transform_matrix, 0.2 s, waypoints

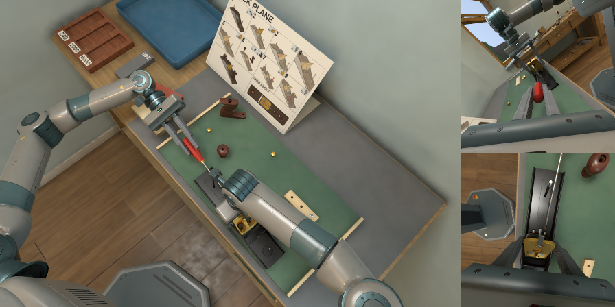R 516 -114 49, 0 0 -100, 96 -27 0, 78. L 597 117 88, -26 -92 -29, -80 38 -47, 24. Base. Camera 324 -221 1012, 32 23 -92, 57 -82 0
right matrix: 0.274 0.962 0.000 0.516 0.962 -0.274 0.001 -0.114 0.000 -0.001 -1.000 0.049; gripper: 0.078
left matrix: -0.537 -0.801 -0.265 0.597 -0.106 0.375 -0.921 0.117 0.837 -0.467 -0.286 0.088; gripper: 0.024
base: 0.000 0.000 0.000

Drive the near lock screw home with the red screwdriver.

right matrix: 0.274 0.962 0.002 0.517 0.962 -0.274 0.002 -0.114 0.003 0.001 -1.000 0.049; gripper: 0.068
left matrix: 0.025 -0.964 -0.265 0.596 -0.298 0.246 -0.922 0.118 0.954 0.102 -0.281 0.089; gripper: 0.000
